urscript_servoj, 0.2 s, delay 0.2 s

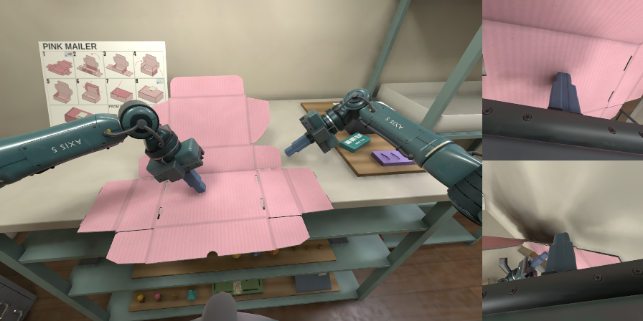R joints 71 40 -62 61 -64 82 -143, 578 -188 889, 0 75 -66, -36 -62 -70, 0. L joints 83 38 -82 100 -84 72 -121, 469 64 875, 3 -42 -91, -2 -91 42, 0. Torso joints 297. Base. Camera 113 -7 1237, 78 -7 -62, -8 -100 0
servoj([1.2364, 0.6927, -1.0781, 1.0710, -1.1106, 1.4305, -2.4978]) # right
rq_move(255) # right
servoj([1.4498, 0.6627, -1.4390, 1.7449, -1.4654, 1.2543, -2.1094]) # left
rq_move(255) # left
set_torso([0.297])
set_base([0.000, 0.000, 0.0000])

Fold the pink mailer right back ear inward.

servoj([1.2408, 0.6799, -1.0803, 1.0459, -1.1128, 1.4358, -2.5067]) # right
servoj([1.4354, 0.6532, -1.4499, 1.7346, -1.4769, 1.2412, -2.1127]) # left
set_base([0.000, 0.000, -0.0001])
